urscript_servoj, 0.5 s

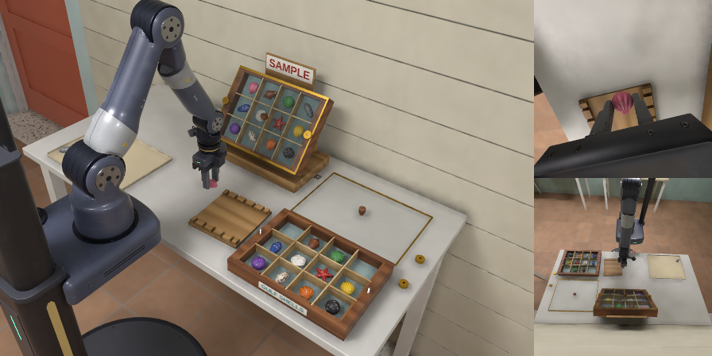R joints 5 42 109 1 29 -102, 421 -29 889, 1 1 -100, 99 11 1, 36. Torso joints 575. Base. Camera -460 -880 1840, 64 47 -61, 61 -79 3
servoj([0.0869, 0.7334, 1.8961, 0.0216, 0.5067, -1.7882])
rq_move(172)
set_torso([0.575])
set_base([0.000, 0.000, 0.0000])

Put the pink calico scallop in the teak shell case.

servoj([0.4049, 0.7983, 1.7325, 0.0083, 0.6111, -2.0531])
rq_move(183)
set_base([0.000, 0.000, -0.0001])
